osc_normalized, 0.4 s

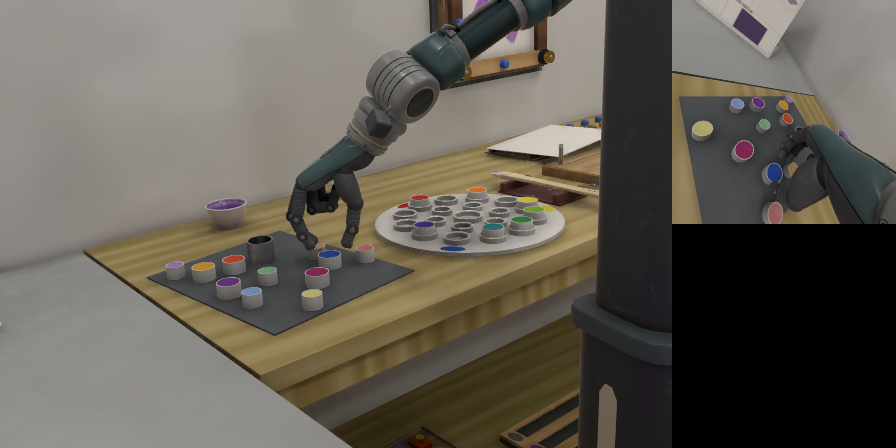R 405 78 44, 1 1 -100, 57 82 1, 33, tips 15 23 124, 24 70 125, 6 71 125, -10 40 66, -21 39 59. Base. Camera -471 439 372, 87 -37 -31, -41 -91 -7

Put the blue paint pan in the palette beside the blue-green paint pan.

[0.003, -0.002, -0.099, 0.000, 0.000, 0.000, 0.32, 0.000, 0.000, 0.000, 0.005, -0.006, -0.005, 0.000, -0.012, -0.001, 0.000, 0.000, 0.000, 0.000, 0.000, 0.000, 0.000, 0.000, 0.000]
